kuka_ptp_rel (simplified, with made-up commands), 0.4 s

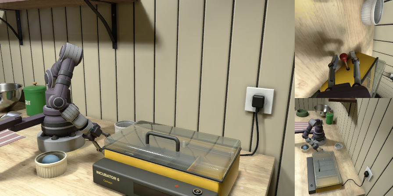R joints 20 56 -27 116 -64 19 -18, 219 3 41, 18 63 -75, 0 77 64, 35. Camera 740 -609 405, -50 83 -24, 86 52 0

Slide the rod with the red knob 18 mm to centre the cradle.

PTP_REL {A1 0.04, A2 0.11, A3 0.06, A4 -0.07, A5 0.00, A6 0.02, A7 0.02}
GRIP(0.0)
